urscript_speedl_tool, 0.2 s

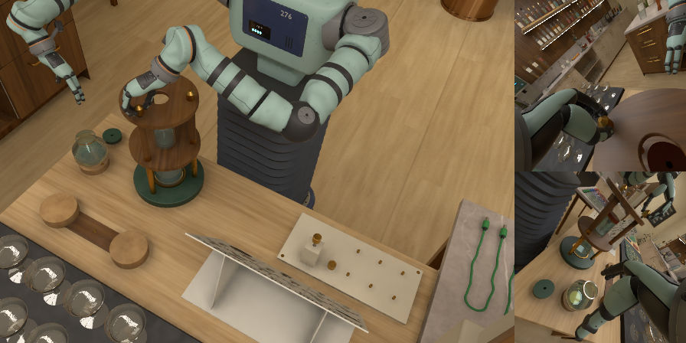R -449 883 938, 0 100 0, 73 0 -68, 81, tips 9 -12 102, 18 91 103, 4 93 105. L -215 752 752, -14 99 8, 85 8 53, 16, tips 13 -25 104, 18 -55 105, 3 -53 105. Base. Camera 1115, 6 79 61, 100 -8 0

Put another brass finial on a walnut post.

speedl(in_tool([0.000, 0.000, 0.000, 0.00, 0.00, 0.00]), a=5) # right
rq_move(0) # right
set_thumb([0.000, 0.000, 0.000]) # right
set_index([0.000, 0.000, 0.000]) # right
set_middle([0.000, 0.000, 0.000]) # right
speedl(in_tool([-0.004, 0.000, 0.023, 0.00, 0.00, 0.00]), a=5) # left
rq_move(251) # left
set_thumb([0.000, 0.000, 0.000]) # left
set_index([0.000, 0.000, 0.000]) # left
set_middle([0.000, 0.000, 0.000]) # left
set_base([0.000, 0.000, 0.00])
